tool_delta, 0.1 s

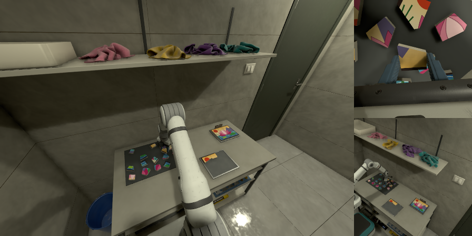R -100 763 666, 0 100 0, 87 0 -49, 48. Base. Camera 824, 0 56 83, 100 0 0

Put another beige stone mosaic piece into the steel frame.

R530558499500500536494 B500500500
